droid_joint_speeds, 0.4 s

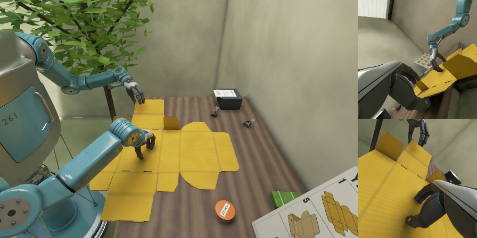R joints 58 12 -56 82 55 -67 -17, 526 31 17, 0 0 -100, 36 93 0, 46, tips 15 16 124, 21 77 125, 5 77 125. L joints -1 35 19 106 106 -62 -68, 456 299 80, 41 -51 -76, -48 58 -65, 53, tips 16 -12 124, 21 -80 125, 4 -80 125. Torso joints 245. Base. Camera 662 -465 562, 0 80 -60, 100 1 1

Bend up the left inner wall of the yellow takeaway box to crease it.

[0.00, 0.00, 0.00, 0.00, 0.00, 0.00, 0.00, 0.51, -0.001, -0.003, -0.001, 0.000, 0.000, 0.000, 0.000, 0.000, 0.000, 0.11, 0.13, -0.22, 0.65, -0.44, 0.32, 0.86, 0.47, -0.003, -0.003, 0.002, 0.000, 0.000, 0.000, 0.000, 0.000, 0.000, 0.000, 0.000, 0.000, 0.000]
